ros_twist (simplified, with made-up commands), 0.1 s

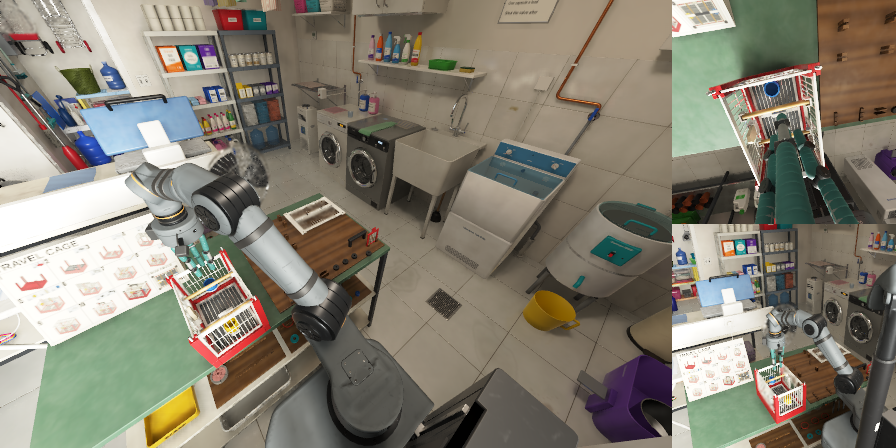R 599 170 240, 1 1 -100, 55 -84 0, 30. Base. Camera 6 117 798, 59 -47 -66, -62 -78 0

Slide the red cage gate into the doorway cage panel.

twist: {linear: {x: -0.034, y: -0.213, z: 0.019}, angular: {x: 0.05, y: 0.01, z: -0.17}}
gripper: {position: 0.030}
cmd_vel: {linear: {x: 0.000, y: 0.000}, angular: {z: 0.00}}
